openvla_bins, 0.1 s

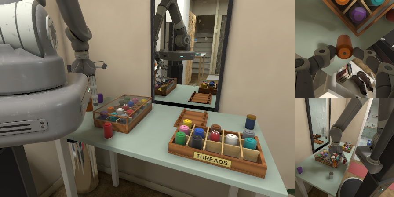R -278 -5 761, 2 96 29, 35 26 -90, 30, tips 0 -28 175, 30 111 167, 0 25 177, -30 110 169. Base. Camera 375, -1 -95 -32

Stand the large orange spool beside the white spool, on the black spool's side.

144 124 120 128 128 128 25 128 128 128 128 126 129 128 128 128 128 128 128 128 128 128
